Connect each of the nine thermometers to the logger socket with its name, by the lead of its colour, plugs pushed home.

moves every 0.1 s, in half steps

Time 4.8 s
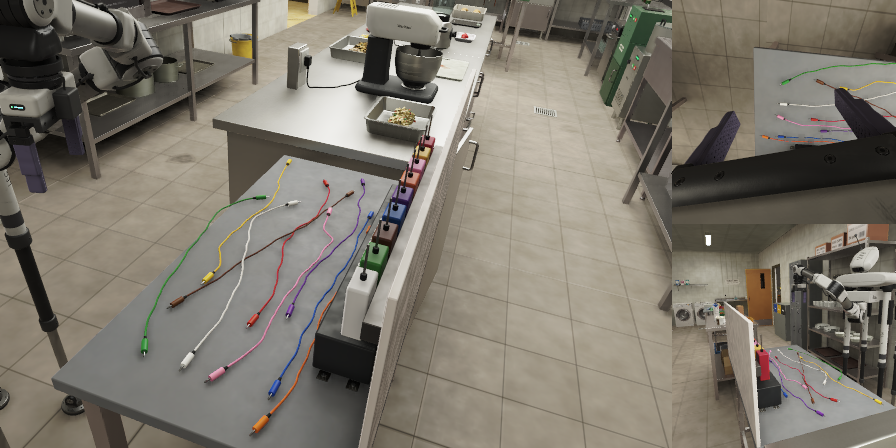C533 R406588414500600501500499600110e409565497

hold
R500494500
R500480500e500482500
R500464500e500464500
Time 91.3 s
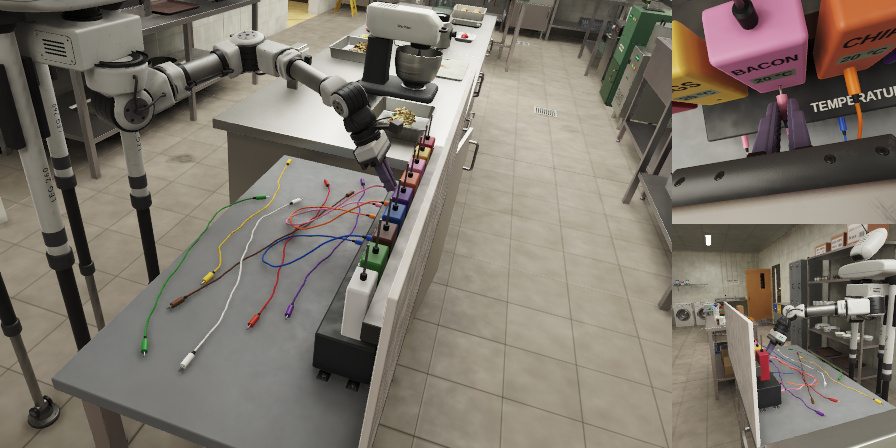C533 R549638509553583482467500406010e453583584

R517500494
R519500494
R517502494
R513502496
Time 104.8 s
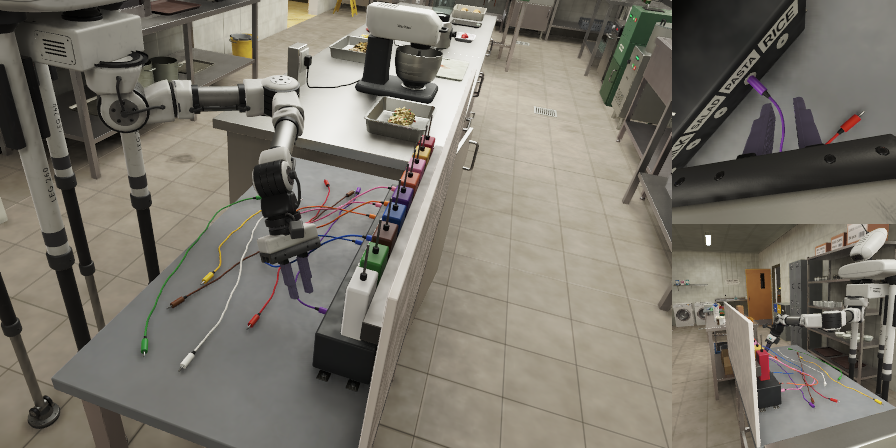C533 R497660434528587460417500444023e477600547

R470500505500540500500
R470502505498540501500
R468504506498540501500
R470504505501540502500
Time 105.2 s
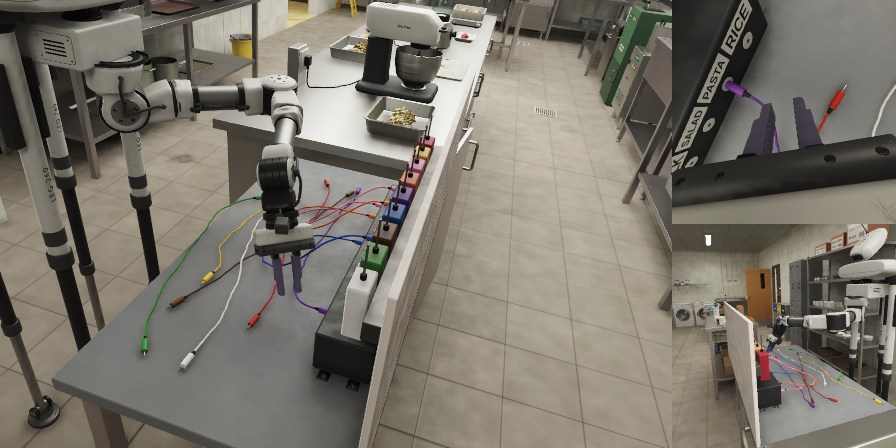C533 R491660435515587453405500469023e476601553

R470504505500540500500
R470504505500540500500
R470506505500540500500
R470506505501540502500
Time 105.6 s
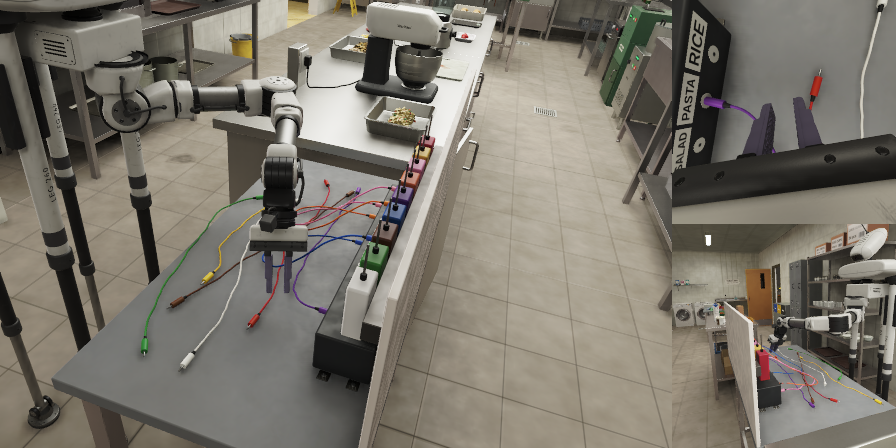C533 R485661436502587451400500496023e475603555

R470510505501540502500
R471512507498540501500
R473514507498540501500
R478516505500536500500
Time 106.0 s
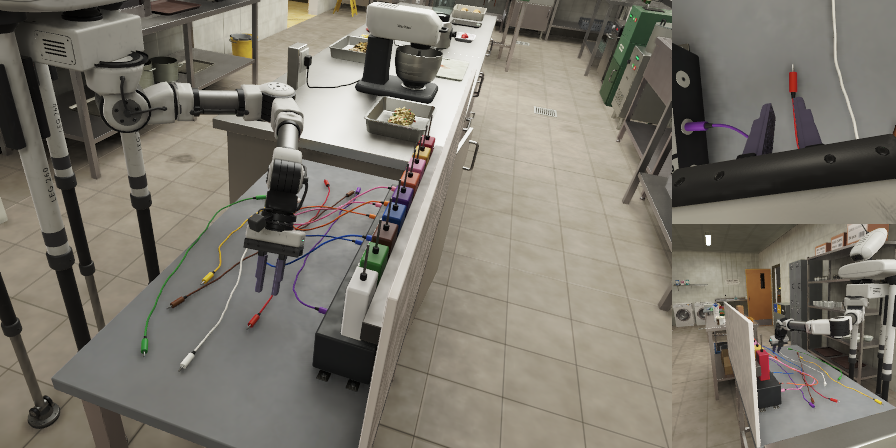C533 R480663437490587451402500520023e474607556

R486520502500530500500
R492522502500522500500
R496520501501514502500
hold
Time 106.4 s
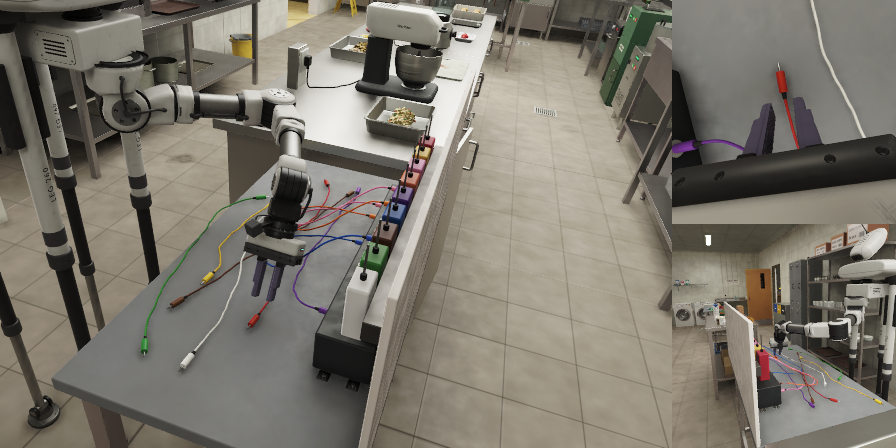C533 R478667438481587454407500537023e474611555

R500504500
hold
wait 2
R495504485
R488510470500502500500
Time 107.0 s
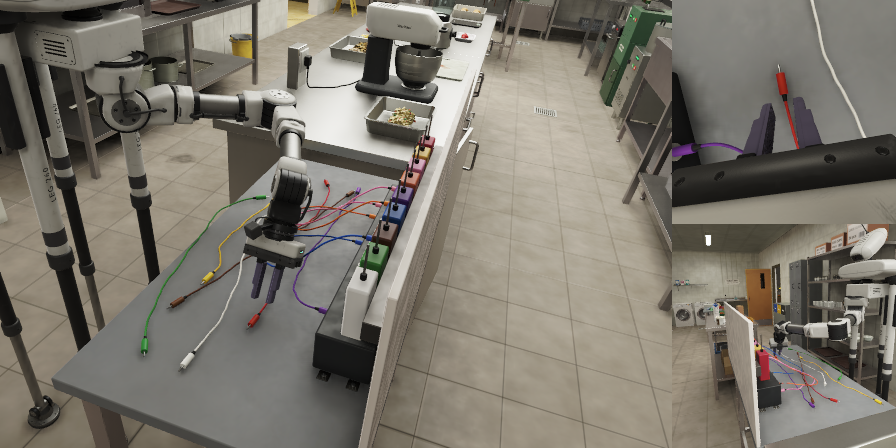C533 R478668436481587454407500537023e475611554

R486516464
R490520470
R493524479
R494526487
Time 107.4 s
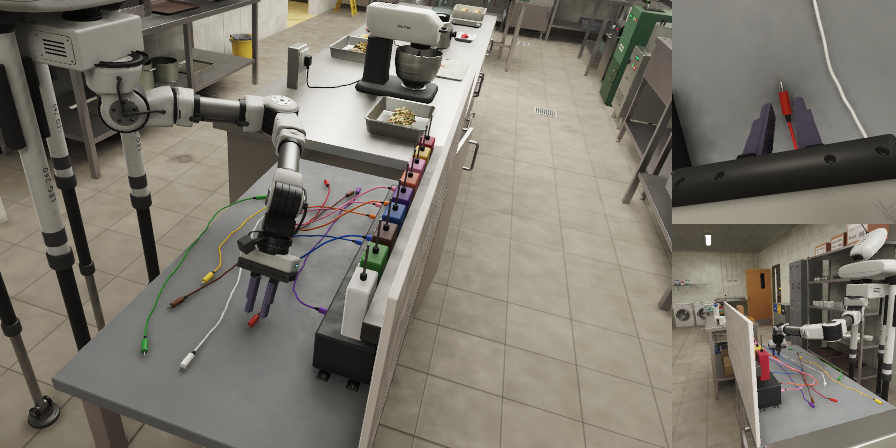C533 R476672431481587454407499537023e477613548

R496522495
R499516496
hold
hold
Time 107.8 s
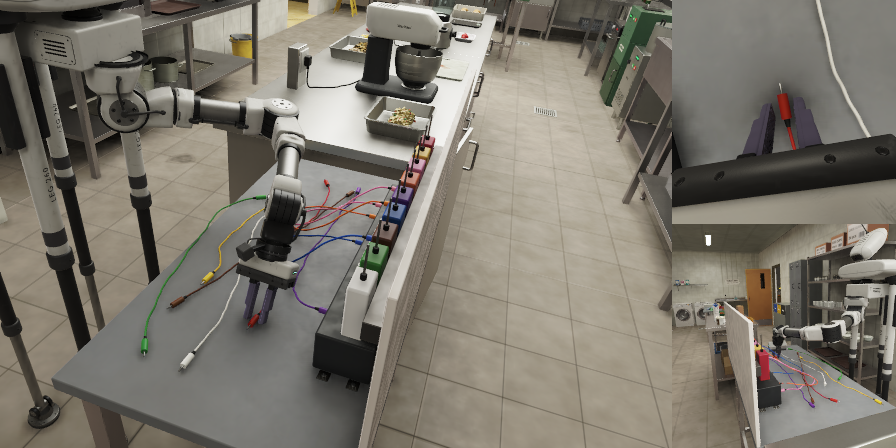C533 R475675430481587454407499537023e477614547

R500500500
R500500500500502500477
hold
hold
hold
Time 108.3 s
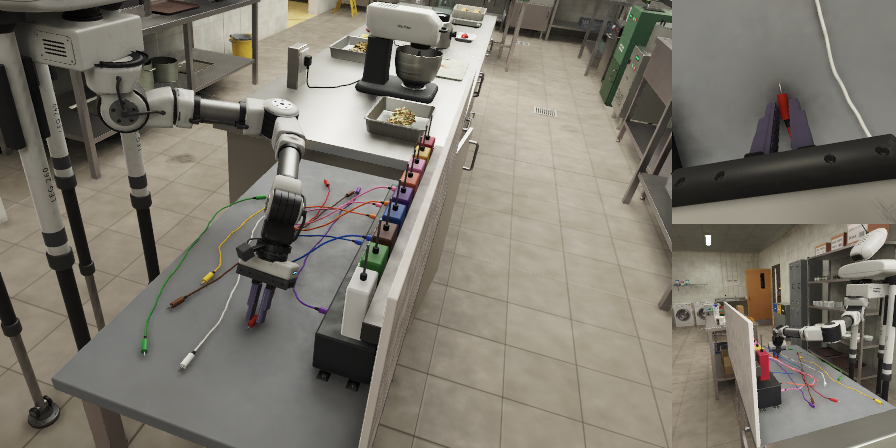C533 R475675430480587454408499538011e477614547

hold
hold
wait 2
R501488502
R499474504
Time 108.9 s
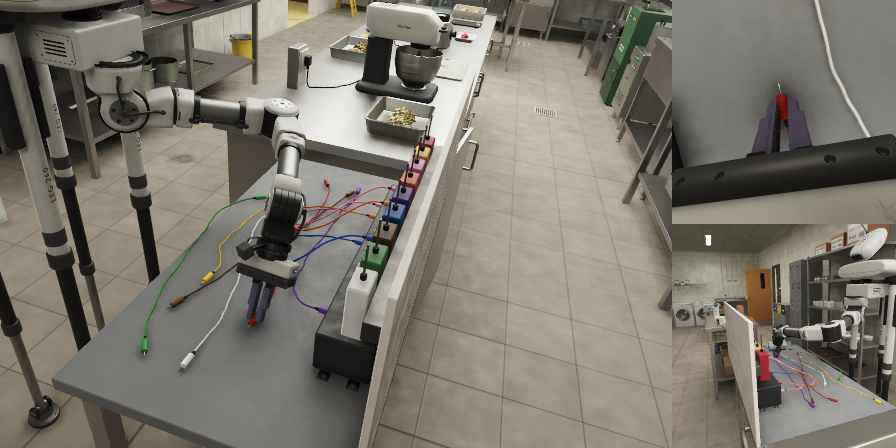C533 R475673430480587454408499538010e477614547

R499448511
R498426520
R493406530
R488396540500498500500
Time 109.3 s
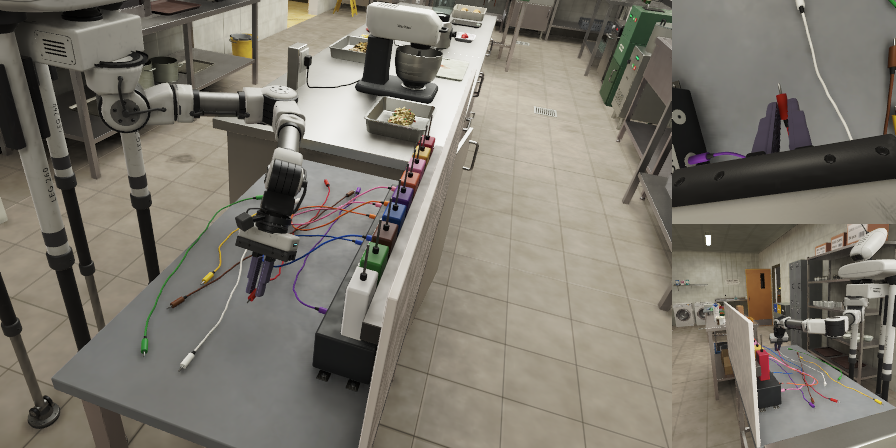C533 R474658434481587454408500538010e476607551

R481394546500492500500
R476398550500486500500
R470406552500476500500
R468412550500468500500
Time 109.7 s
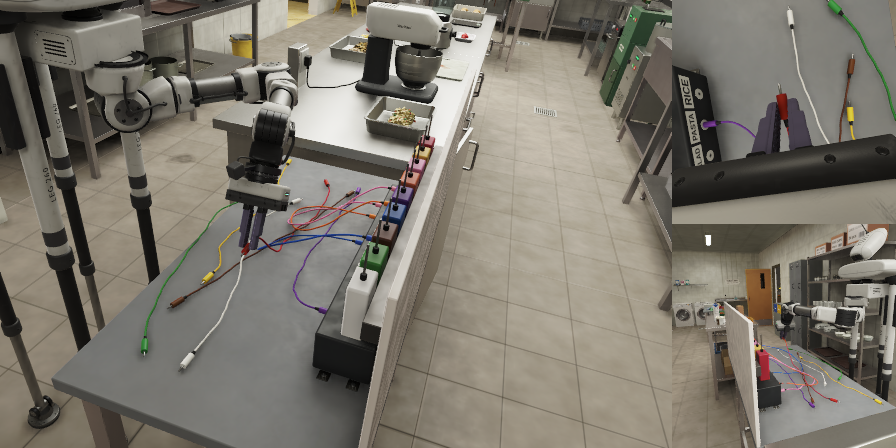C533 R469638445487587452403500526010e471595562

R465418549500462500500
R463422550500460500500
R462424552500460500500
R463426554499462503500
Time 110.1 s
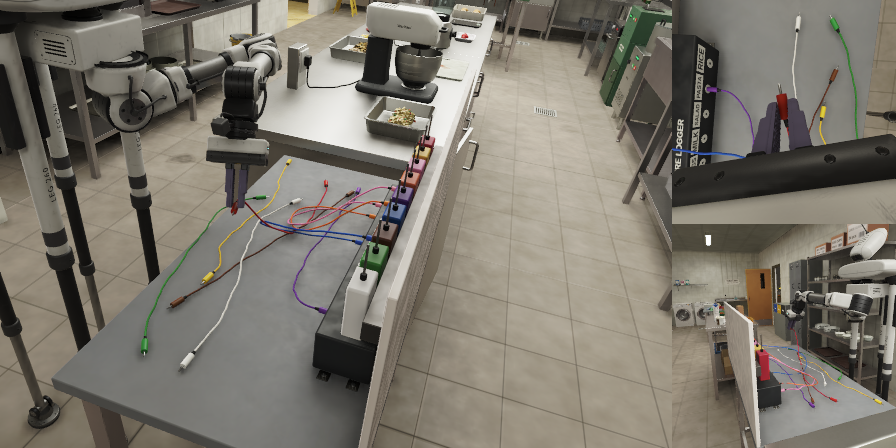C533 R462622455501587450400501499010e462582574

R464426558499462503500e439452553
R465428562500462500500e436456550
R470430564500460500500
R478432568500460500500
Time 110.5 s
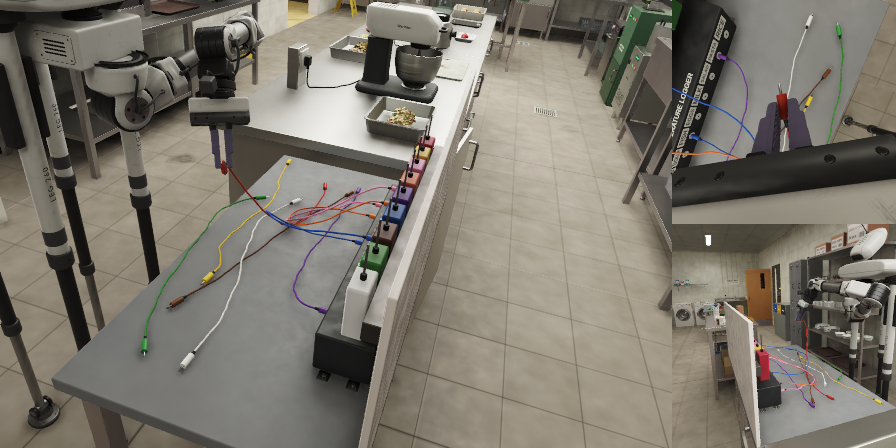C533 R456608468514586452404500472010e449572584

R490434573501462502500
R504440577501462502500
R525450578500462500500
R545462576500462500500
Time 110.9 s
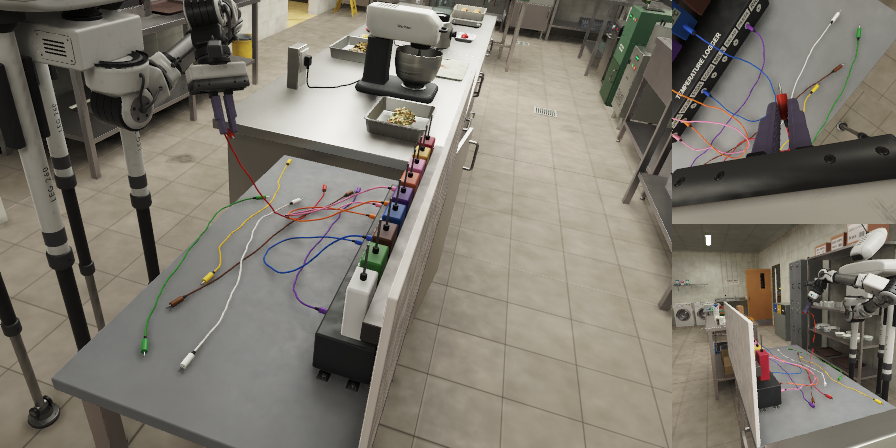C533 R457598481525587457413500450010e433569594

R565474571500462500500
R577486568500460500500
R583496561500460500500
R586504558502460499500
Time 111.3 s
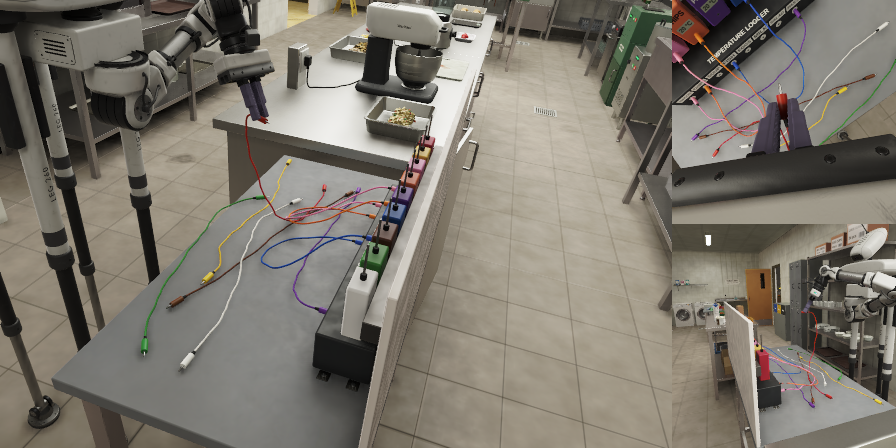C533 R473594496536587465432499427010e424568599

R587512554502460499500
R587522554502460499500e502500499
R586532550499460498500e521520500
R586542550499462498500e521520500
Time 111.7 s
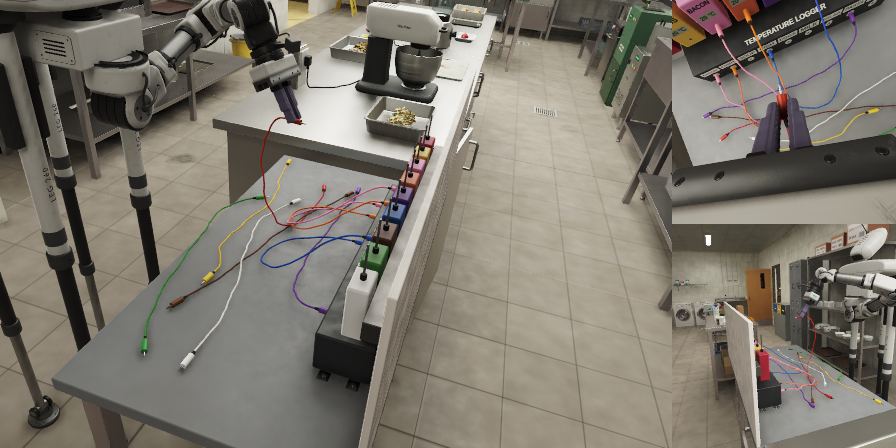C533 R488598505543587476452499412010e424568599

R581556549500470500500
R575570549502478499500
R565586544
R555598539
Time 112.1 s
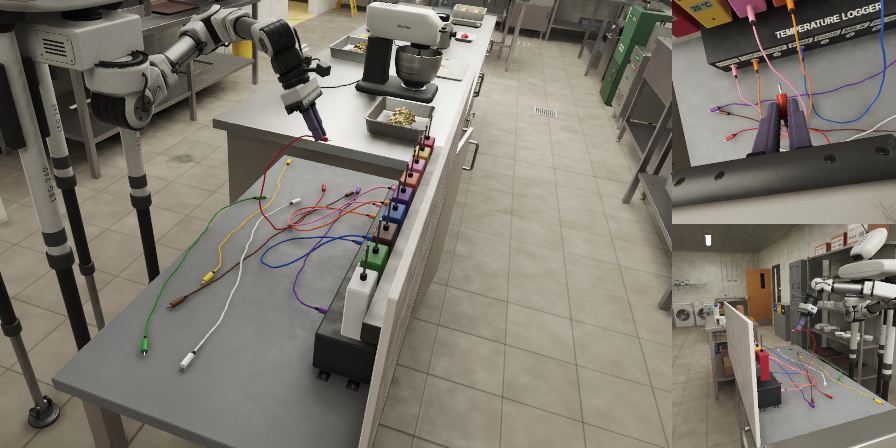C533 R505614516547587484467500406010e427573600

R546604531
R542608524
R540610514
R542612507
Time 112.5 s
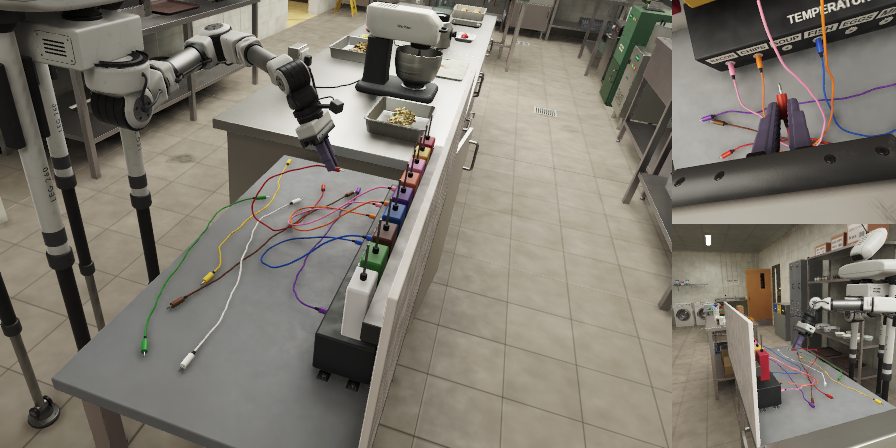C533 R514635520547587483467500406010e429584602

R547608497
R551604490
R555598482
R557590475
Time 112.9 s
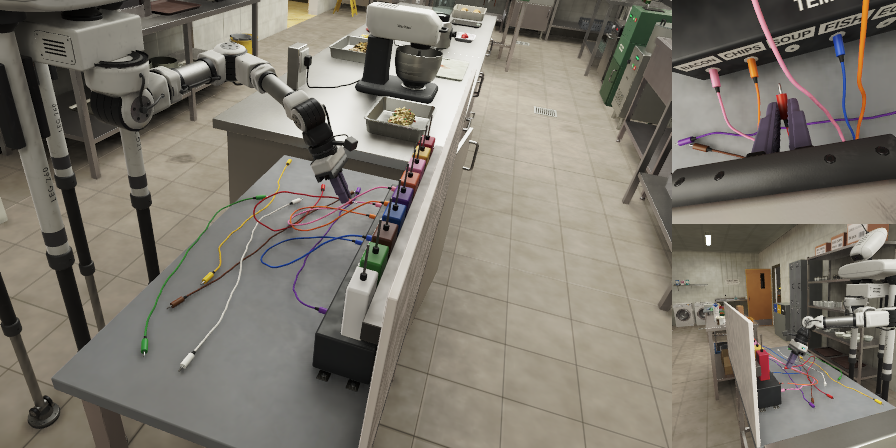C533 R523654519547587483467500406010e438595599

R548574466
R536556457
R523536461
R515520470
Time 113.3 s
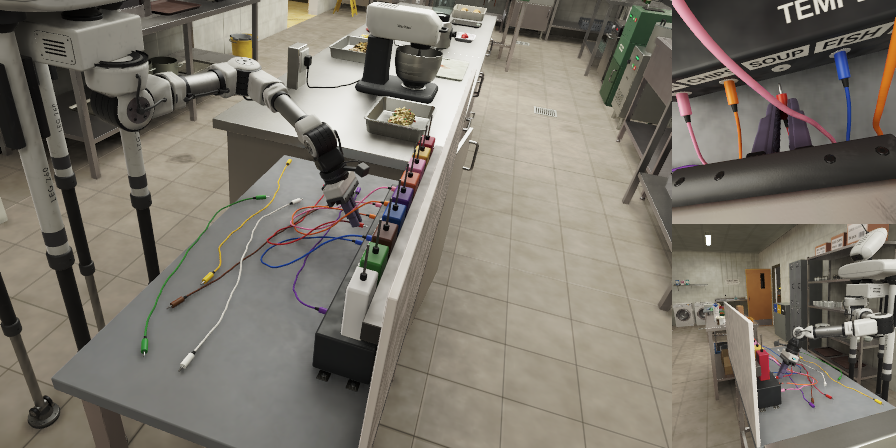C533 R531667511547587484467500406010e448603592

R508508485
hold
hold
hold
R504498499
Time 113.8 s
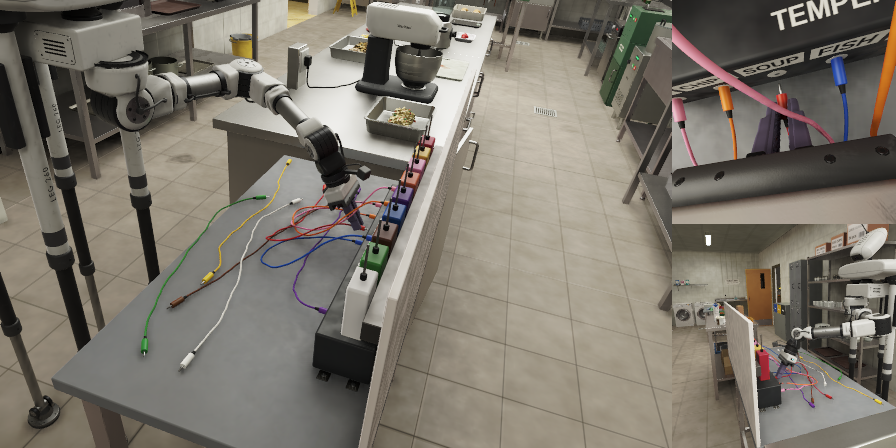C533 R532667509547587483467500406010e449604591

R510498497
R511500496
R510500497
R510500497
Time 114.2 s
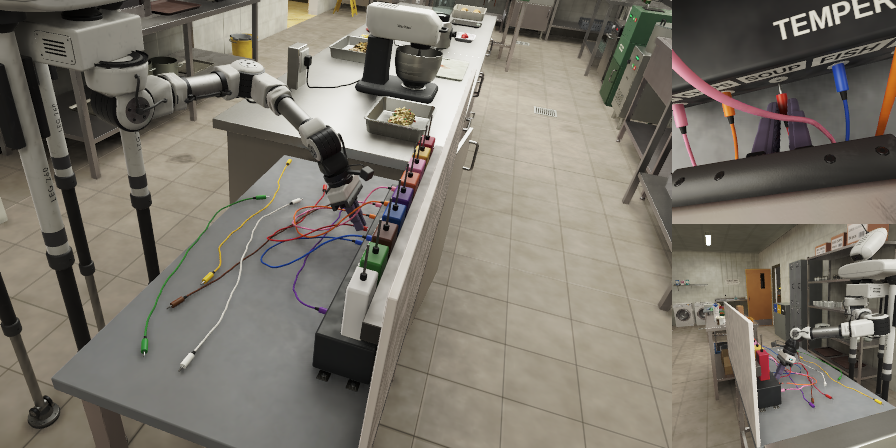C533 R534667509547587483467500406010e450604590

R511498496
R513500496
R517500494
R519500494
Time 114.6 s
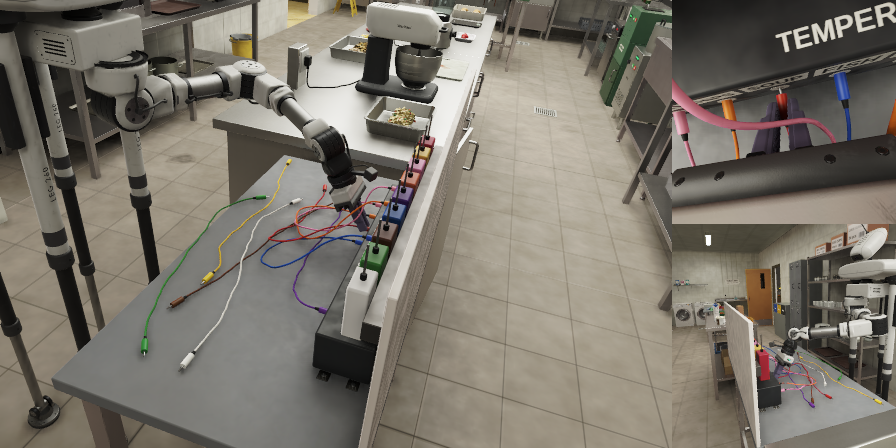C533 R536667508547587483467500406010e452604588

R519500494
R515500495
hold
hold
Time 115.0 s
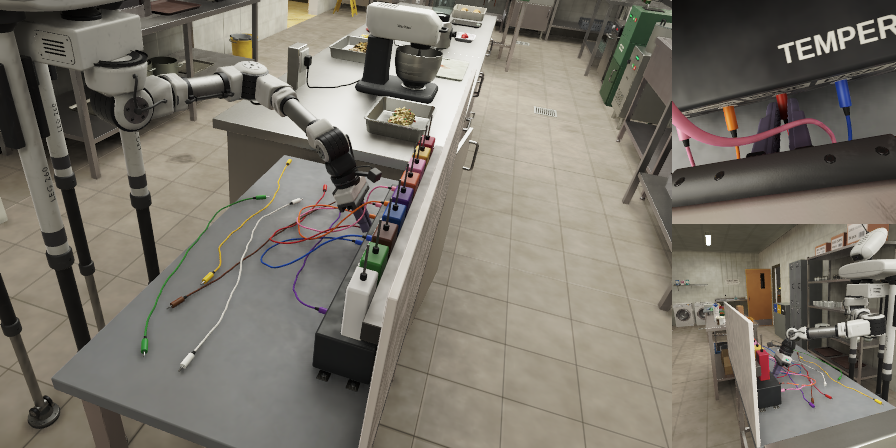C533 R537667507546587484467500406010e454604587

hold
R506500500
R503500501
R501500502
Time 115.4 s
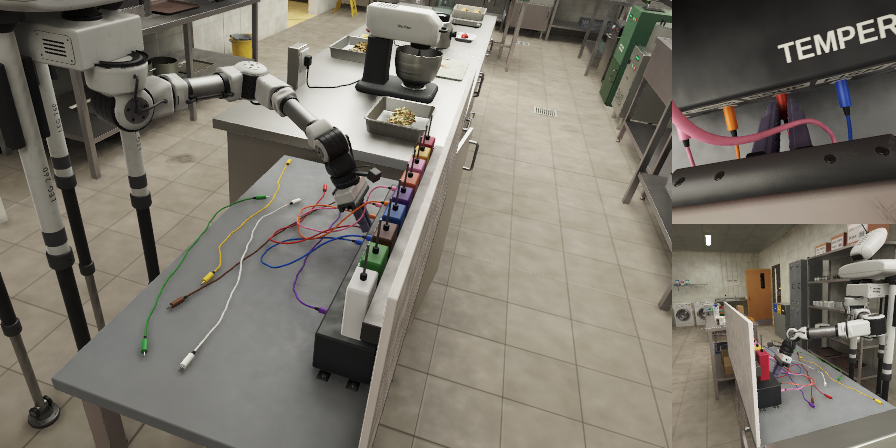C533 R537667507546587484467500406010e453604587

R498500501499500498513
hold
hold
hold
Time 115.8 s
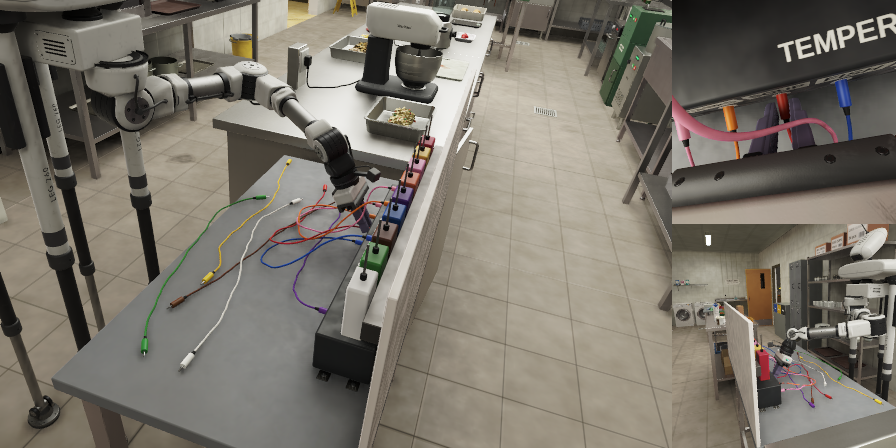C533 R537667507547587483467500406015e453604588

hold
hold
R500498500
R496492501
R491482505
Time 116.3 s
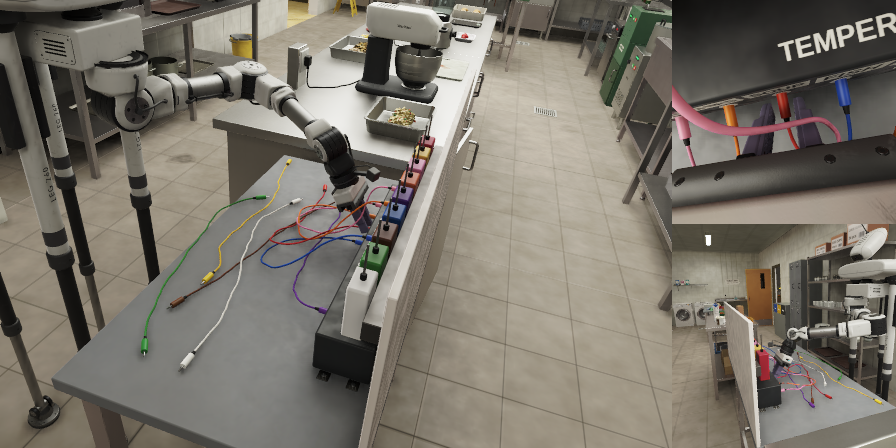C533 R537666508547587483467500406023e453604588

R482464510
R475446514500498500500
R467428521500494500500
R461418527500486500500
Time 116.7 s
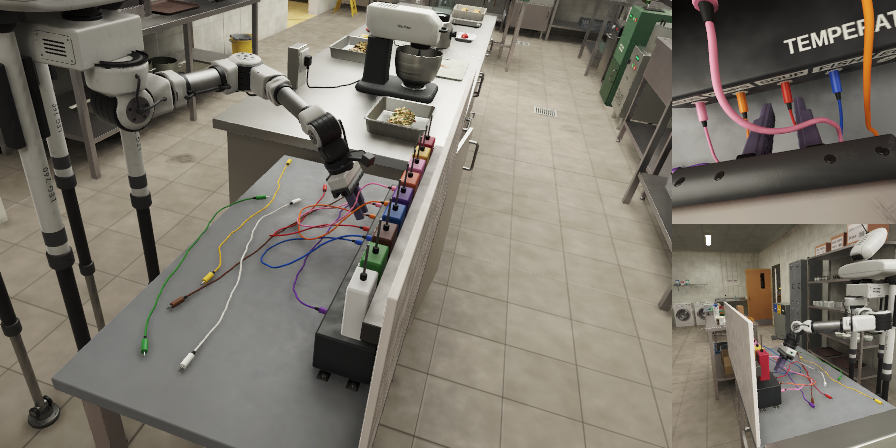C533 R533659510547587484468500405023e448598591

R459418534500476500500
R460428538500466500500
R457444541500462500500
R452460545500462500500
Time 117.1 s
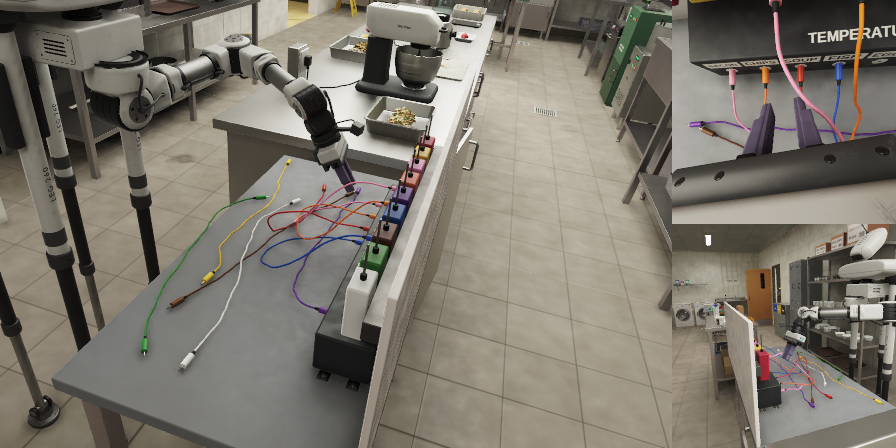C533 R525643517550586492485500401023e442589595

R443482550500462500500
R439504551500460500500
R438524547500460500500
R437536546501460502500
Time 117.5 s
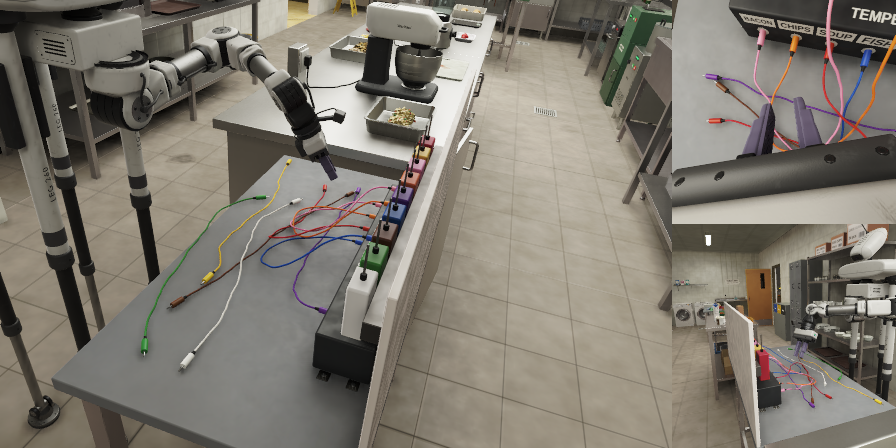C533 R512642528550586507515500401023e433585600

R438544541501460502500
R439546539500460500500
R440550536500460500500
R440552534500460500500
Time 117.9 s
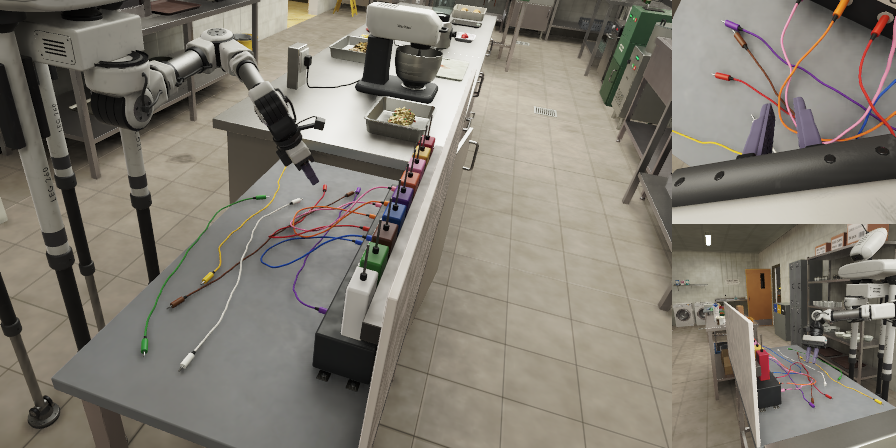C533 R499651536546587521542499409023e429588603

R439554532500460500500
R442556529500462500500
R448556527500468500500
R456550520501476502500
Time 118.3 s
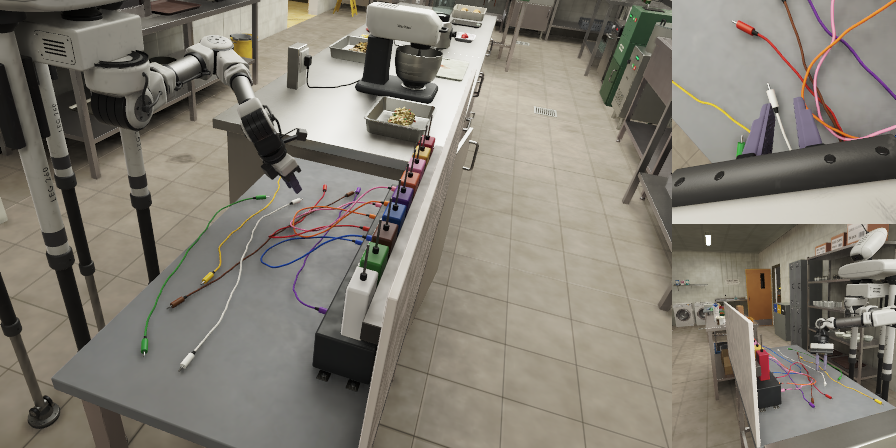C533 R488662542539587531564499423023e427594604

R471536514501486502500
R487520506e500502500
R496508501
R500502500
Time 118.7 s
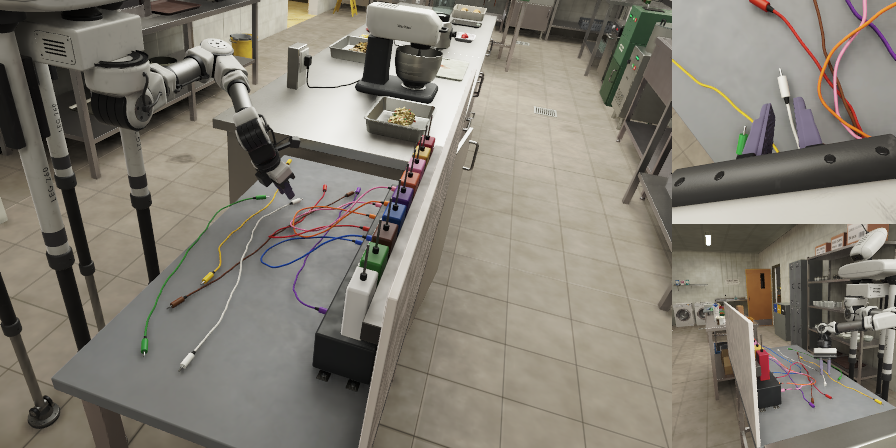C533 R484667544536587534568500427023e426596605

hold
hold
R511506507
R519512515
R525520519500498500500
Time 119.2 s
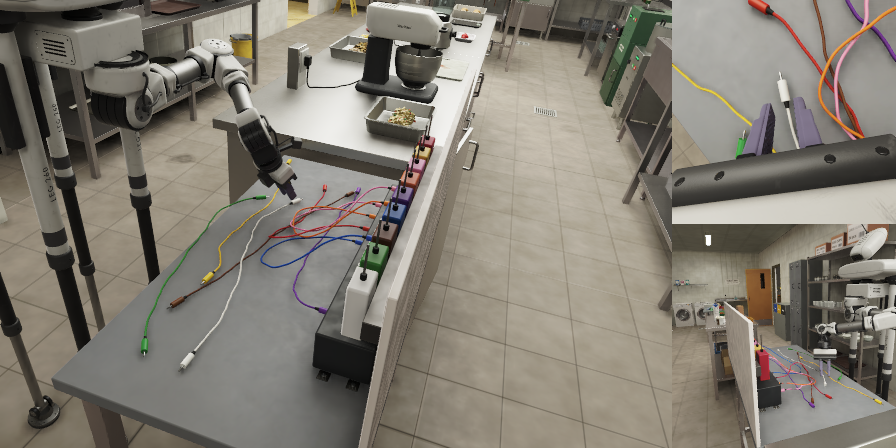C533 R486668545536587534568500427023e426596605

R523522518
R516526512
R509526510
R506522504
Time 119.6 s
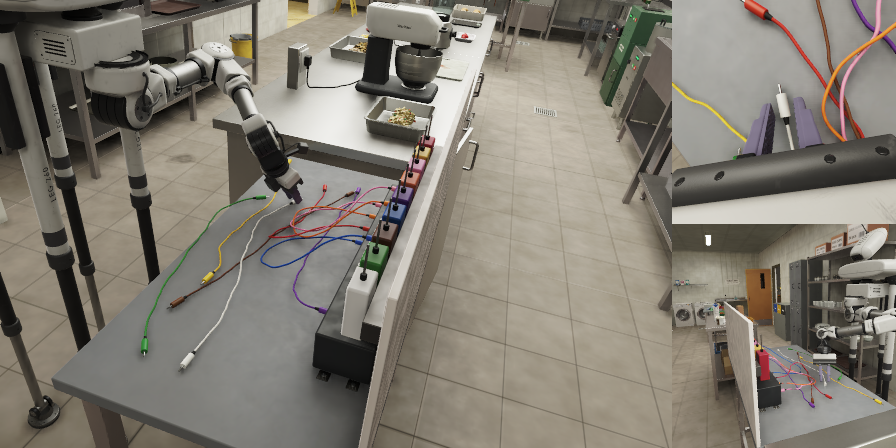C533 R489673548536587534569500428023e426599605

R504516505
hold
hold
hold
R500500500500500500477
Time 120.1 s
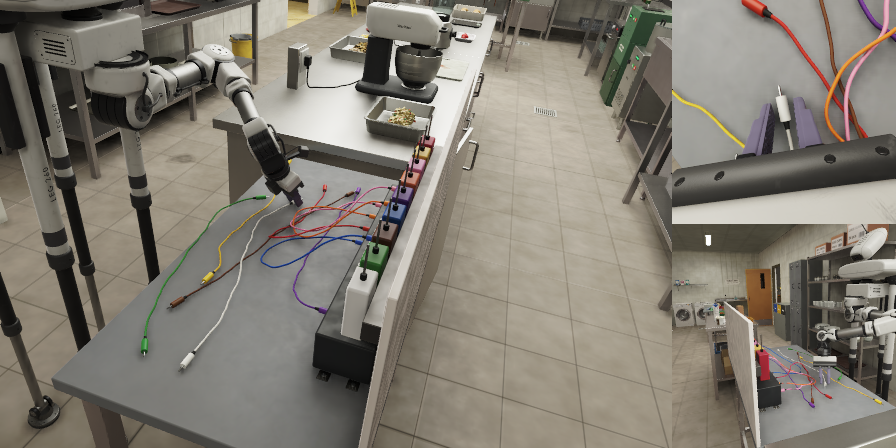C533 R490675549536587534569500428023e426600605

hold
hold
hold
hold
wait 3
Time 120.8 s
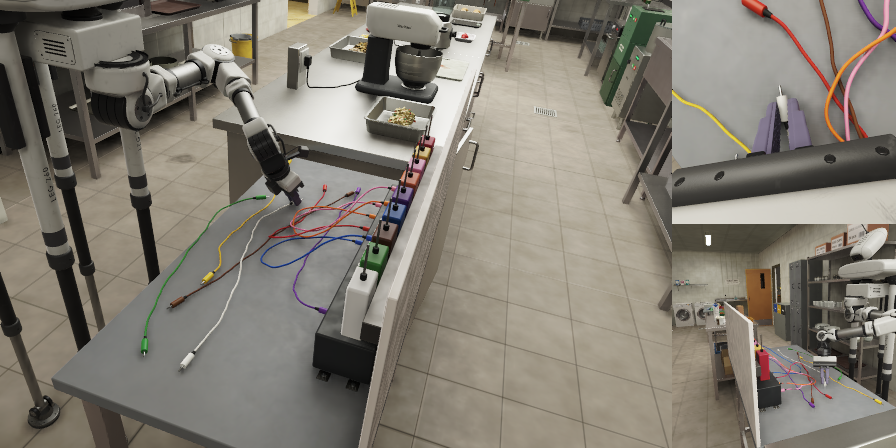C533 R490675549536587534569500428010e426600605

R499490498
R501476496
R503452489500502500500
R506430479500508500500
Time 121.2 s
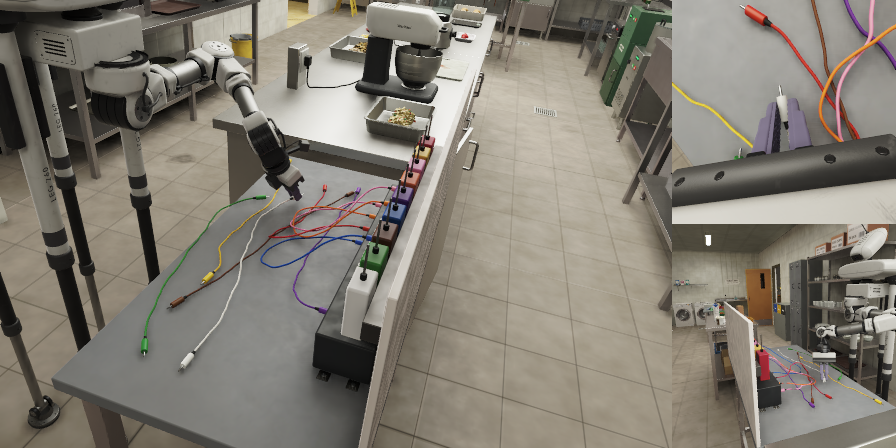C533 R490669547536587534568500427010e426597605

R510412465500518500500
R514404453500526500500
R517404442500530500500
R518408433500532500500
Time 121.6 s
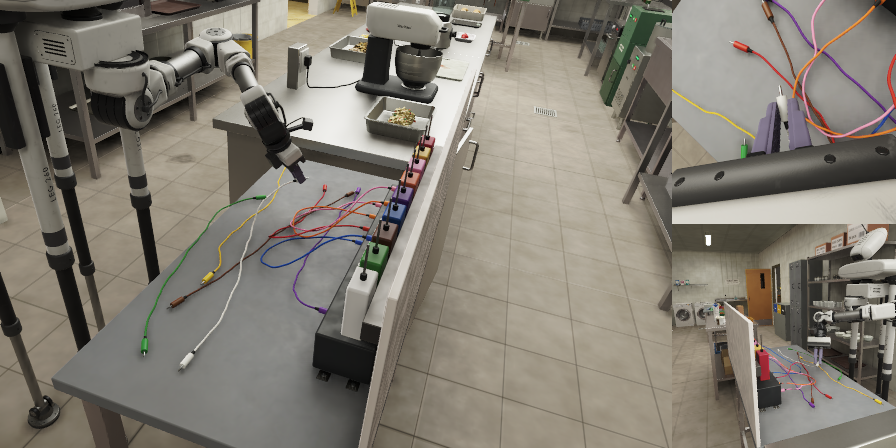C533 R493652539541587528556500417010e428588603

R520416424500534500500
R522424417500534500500
R525440408500532500500
R527454401500532500500
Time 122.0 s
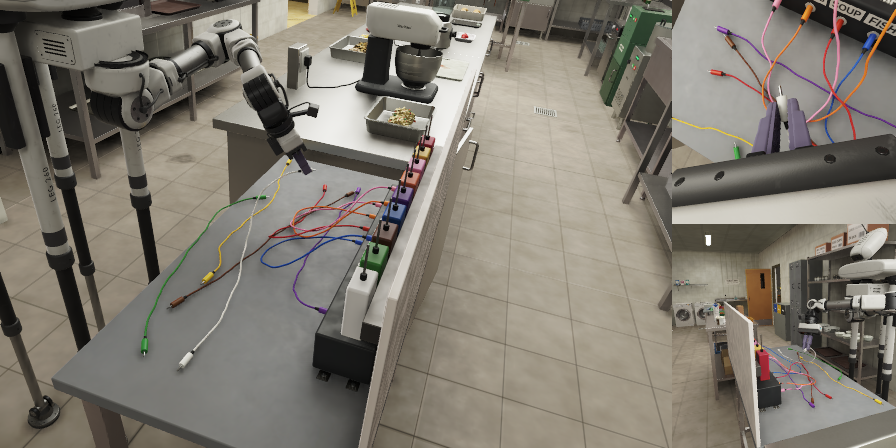C533 R497636520547587517534500406010e437580597

R529474394500532500500
R530494391498534501500
R531518393498534501500
R530536398499532498500
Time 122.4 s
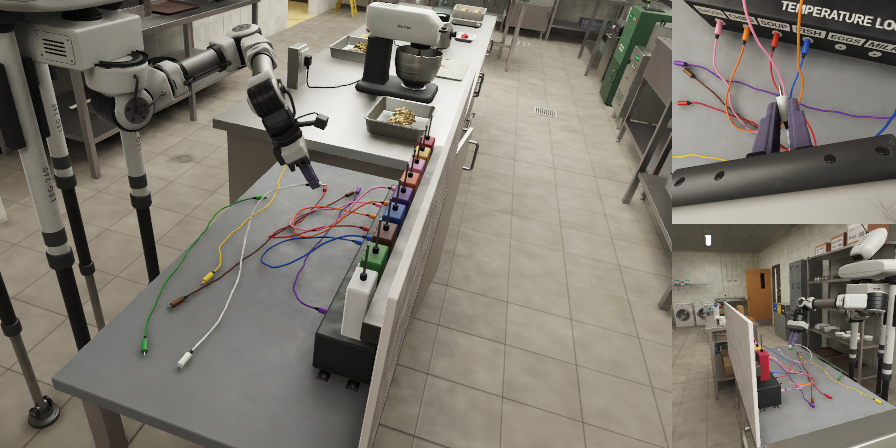C533 R503636499549587505511500401010e451580585

R529552402499532498500
R529562407500534500500
R527574416500534500500
R527580422499534498500
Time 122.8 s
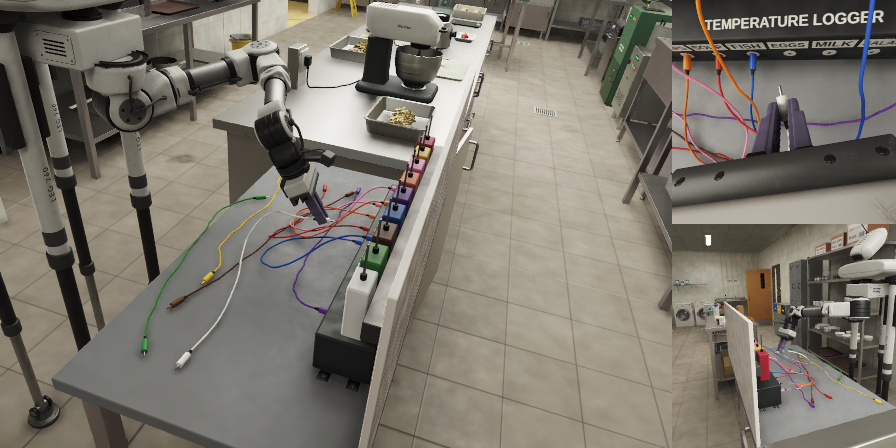C533 R508649480549587495488501401010e463586574

R528586430497532499500
R529586434498532501500
R527574441500524500500
R523558448500516500500
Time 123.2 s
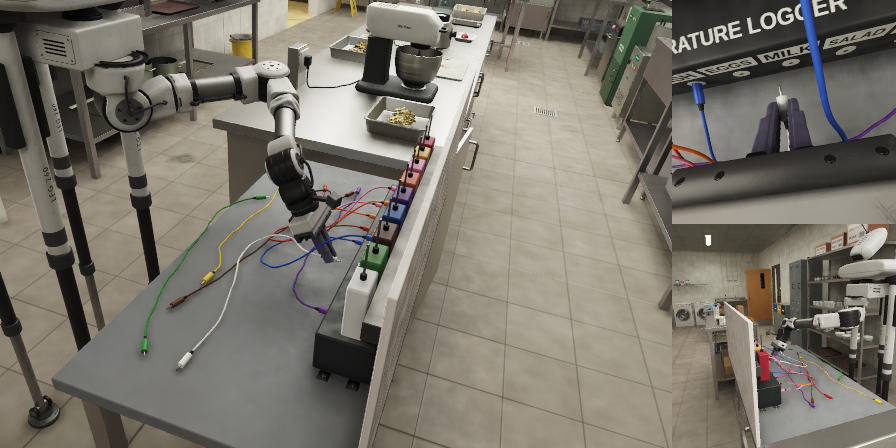C533 R513663468548587485470500405010e470597565

R516534465
R509516482
R504502494
hold
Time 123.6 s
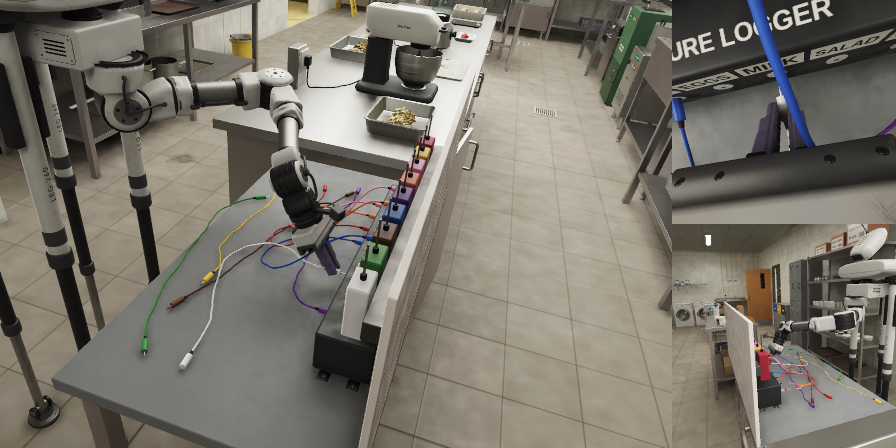C533 R515667463547587484468500405010e472600561

hold
hold
hold
hold
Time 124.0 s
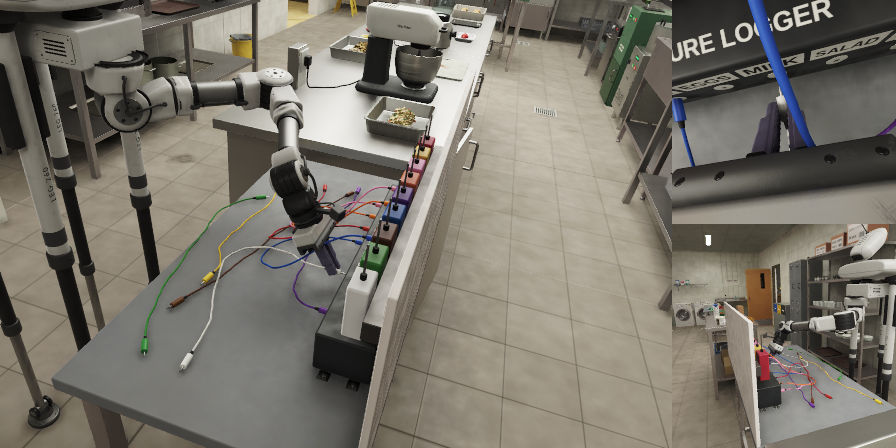C533 R516667463547587484468500405010e472600561

hold
hold
R506502498
R510502497
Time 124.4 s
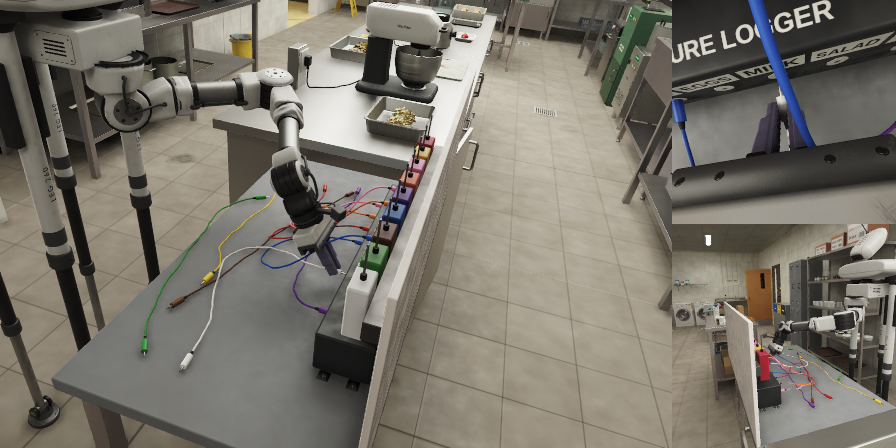C533 R516667463547587484468500405010e472600561

R511502496
R511500494
R510500497
R510500497
